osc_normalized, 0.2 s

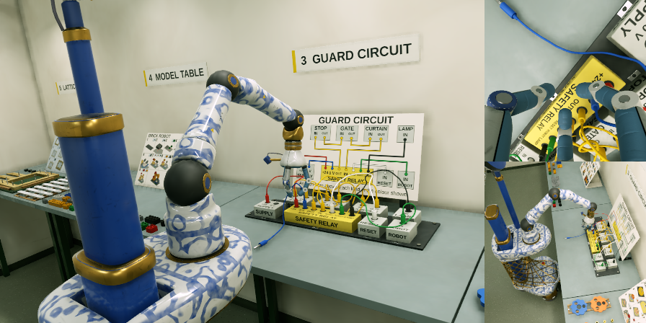R 561 33 868, -17 -2 -98, 98 10 -17, 30, tips 0 -23 146, 20 11 146, -21 12 146. Base. Camera -554 -710 1322, 74 63 -24, 63 -77 -12

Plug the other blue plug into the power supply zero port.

[-0.176, 0.020, -0.072, -0.020, 0.214, -0.046, 0.58, 0.000, 0.000, 0.000, 0.000, 0.000, 0.000, 0.000, 0.000, 0.000, 0.000, 0.000, 0.000]
